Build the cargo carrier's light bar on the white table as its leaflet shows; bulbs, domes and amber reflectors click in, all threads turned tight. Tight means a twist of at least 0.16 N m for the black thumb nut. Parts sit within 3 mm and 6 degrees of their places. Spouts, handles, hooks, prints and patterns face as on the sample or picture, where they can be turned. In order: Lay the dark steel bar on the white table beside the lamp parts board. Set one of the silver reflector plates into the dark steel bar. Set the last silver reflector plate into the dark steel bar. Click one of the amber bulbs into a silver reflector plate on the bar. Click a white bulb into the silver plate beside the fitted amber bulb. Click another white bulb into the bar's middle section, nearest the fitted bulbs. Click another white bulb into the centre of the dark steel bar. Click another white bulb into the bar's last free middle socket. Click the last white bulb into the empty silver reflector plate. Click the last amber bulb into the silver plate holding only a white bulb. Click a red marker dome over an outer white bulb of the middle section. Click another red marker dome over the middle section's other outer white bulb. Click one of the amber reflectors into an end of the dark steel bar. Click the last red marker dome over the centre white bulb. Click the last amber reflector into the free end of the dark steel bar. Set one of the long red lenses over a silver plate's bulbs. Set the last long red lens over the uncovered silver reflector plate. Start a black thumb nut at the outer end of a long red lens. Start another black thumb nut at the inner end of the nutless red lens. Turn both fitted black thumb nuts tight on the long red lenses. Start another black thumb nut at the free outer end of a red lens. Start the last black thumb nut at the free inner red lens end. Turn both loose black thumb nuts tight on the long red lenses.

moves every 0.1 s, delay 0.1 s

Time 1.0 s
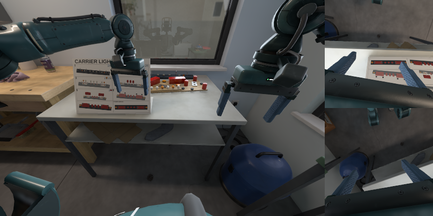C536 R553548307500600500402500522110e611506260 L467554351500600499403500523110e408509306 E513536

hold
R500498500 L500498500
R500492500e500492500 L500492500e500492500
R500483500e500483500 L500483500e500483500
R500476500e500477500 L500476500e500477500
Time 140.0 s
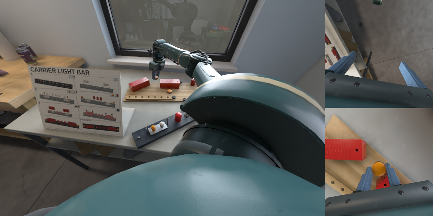C546 R487598424482598512557501582034e537547355 L374551255501600500438500422110e389506182 E448546

R537492484499487500500
R545498480499486500500
R550500478499485500500
R551500477499484500500
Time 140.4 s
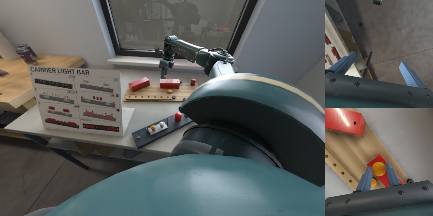C546 R505595417481598508540500592034e558545350 L374551255501600500438500422110e388506182 E448546

R551500477499484500500
R550501477500485500500
R551501477500485500500
R551500477499484500500
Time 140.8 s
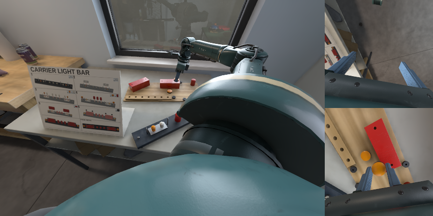C546 R526596407479598505518499598034e576538340 L374551255501600500438500422110e388506182 E448546

R551500477499484500500
R551500478500485500500
R551500478500485500500
R551500477500484500500e520486476
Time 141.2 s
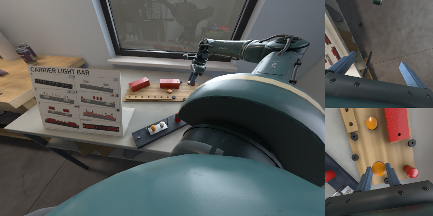C546 R547596398479598500496499600034e587528329 L374551255501600500438500422110e388506182 E448546

R550500477499484500500e519491474
R551500477499484500500
R551500478500485500500
R550500478500485500500
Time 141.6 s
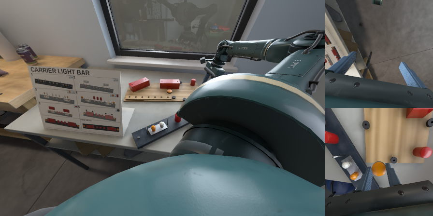C546 R568596388479598496473499596034e594524319 L374551255501600500438500422110e388506182 E448546

R547501479500485500500
R543504481500486499500
R535515484500489499500
R526526489500492500500
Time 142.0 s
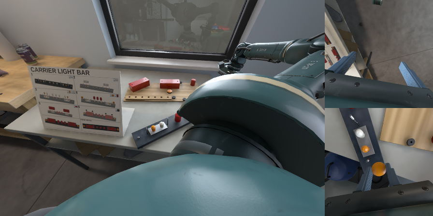C546 R586599381481598492455498589034e598523313 L374551255501600500438500422110e388506182 E448546

R514527494500495500500e502512501
R505521498
R501511499
R500503500
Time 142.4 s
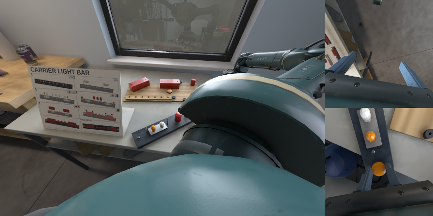C546 R590607379481598492452498587034e598527313 L374551255501600500438500422110e388506182 E448546

hold
hold
R500503500
R500507500
